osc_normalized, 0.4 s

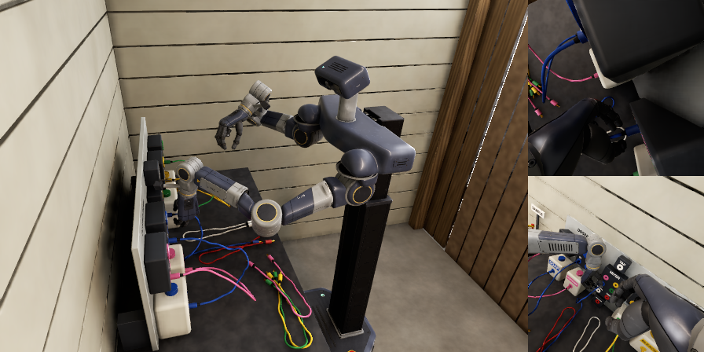R 424 -141 406, 17 22 -96, 95 22 22, 23, tips 15 27 124, 23 66 125, 7 66 125, -10 40 66, -21 40 59. L 640 -36 200, 28 -71 -65, 11 -64 76, 22, tips 15 -29 124, 24 -65 125, 6 -66 125, -10 -40 64, -21 -39 59. Base. Camera 621 1103 1014, -22 -83 -51, -97 25 2

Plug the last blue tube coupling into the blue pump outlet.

[0.000, 0.001, 0.000, 0.000, 0.000, 0.000, 0.51, 0.000, 0.000, 0.000, 0.000, 0.000, 0.000, 0.000, 0.000, 0.000, 0.000, 0.000, 0.000, 0.000, 0.000, 0.000, -0.033, 0.020, 0.016, 0.000, 0.000, 0.000, 0.57, -0.001, -0.009, 0.000, -0.001, 0.011, 0.000, 0.001, 0.013, -0.001, 0.001, 0.001, 0.008, 0.000, 0.000, 0.000, -0.002, 0.000, 0.000]
